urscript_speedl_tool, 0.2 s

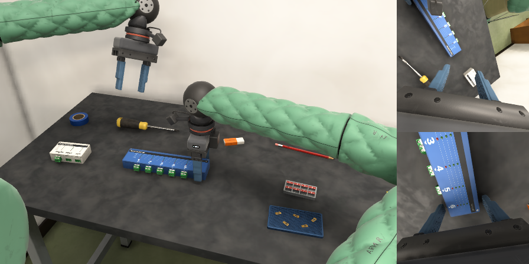R 2 604 742, 0 100 0, 23 0 97, 80. L -187 409 844, -19 90 -38, -78 -38 -50, 55. Camera 627, -1 55 83, 100 1 0

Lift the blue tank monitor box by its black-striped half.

speedl(in_tool([0.002, 0.002, 0.029, 0.00, 0.00, 0.00]), a=5) # right
rq_move(162) # right
speedl(in_tool([0.000, 0.000, 0.000, 0.00, 0.00, 0.00]), a=5) # left
rq_move(127) # left
